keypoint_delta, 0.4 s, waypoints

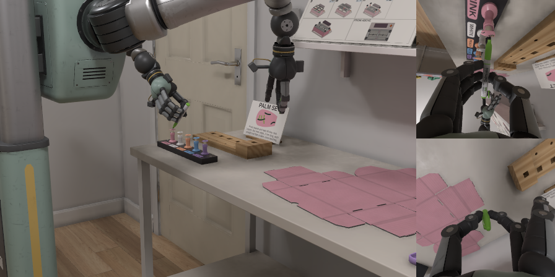R 206 266 1507, 0 99 10, -8 -10 99, 5, tips 0 -12 144, 23 89 140, 0 10 146, -23 78 145. L -95 326 1744, 53 66 -53, 71 0 71, 6, tips 0 13 144, 23 -11 146, 0 -11 146, -23 -11 146. Base. Camera 448, 0 23 97, 100 1 0

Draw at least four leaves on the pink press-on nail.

R500500500500500505501501495t500530481i500501499m500455463 L503504497496500496504500504t500470482i500519491m500519491r500520490 B500500500
